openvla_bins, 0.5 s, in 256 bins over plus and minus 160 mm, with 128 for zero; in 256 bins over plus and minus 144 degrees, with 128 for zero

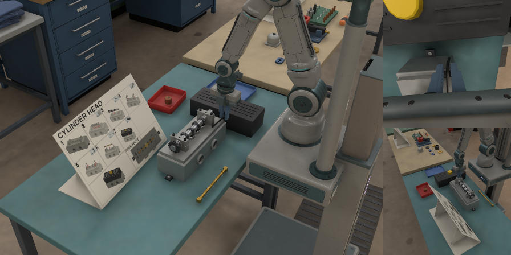R 127 -46 1755, 0 79 62, 84 33 -43, 12. Camera 1144, 0 -79 -61

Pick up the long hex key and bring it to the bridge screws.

128 129 128 128 128 128 0
